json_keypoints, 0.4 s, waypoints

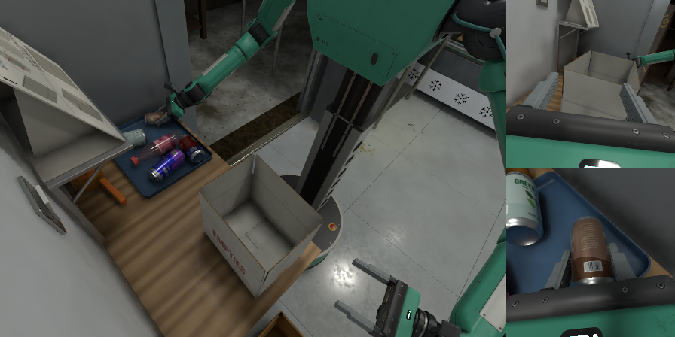R 435 -594 832, 72 -40 -57, -49 -87 0, 51. L 516 358 1107, 23 -97 0, -97 -23 0, 90. Base. Camera 794 288 1667, -47 -39 -79, -72 69 9
{"right": {"points": [348.5, -546.5, 899.7, 452.1, -563.6, 831.7, 417.6, -625.4, 831.4]}, "left": {"points": [488.6, 474.7, 1107.3, 462.3, 345.4, 1106.9, 569.3, 370.3, 1106.9]}, "base": [0.0, 0.0, 0.000]}

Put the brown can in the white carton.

{"right": {"points": [337.7, -536.4, 966.9, 441.8, -549.8, 899.3, 410.9, -611.1, 898.8]}, "left": {"points": [488.4, 474.7, 1107.2, 462.1, 345.3, 1106.9, 569.1, 370.3, 1107.1]}, "base": [0.2, 0.0, 0.000]}
